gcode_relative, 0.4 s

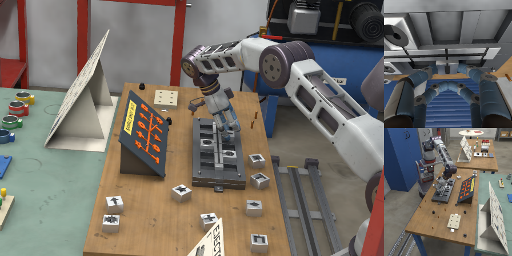R 967 -128 60, -31 -40 -86, 79 -62 1, 34, tips 19 -25 147, 18 24 147, -18 6 141, -18 -6 141. Base. Camera -302 1106 967, 68 -57 -46, -61 -79 8

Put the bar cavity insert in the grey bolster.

G91 G1 X-0.1 Y-0.1 Z-4.2 A-0.3 B0.4 C0.0 S19.0
